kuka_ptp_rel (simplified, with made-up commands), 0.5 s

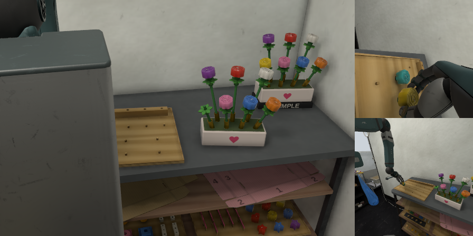R joints 3 71 120 -55 -34, 495 -30 85, 17 -34 -92, 92 39 2, 33, tips 16 22 124, 24 71 125, 7 70 125. Torso joints 936. Base. Camera -433 -96 669, 83 -23 -51, -26 -97 2

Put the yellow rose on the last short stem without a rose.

PTP_REL {A1 14.04, A2 -4.38, A3 3.88, A4 -4.93, A5 -3.87}
GRIP(18.8)
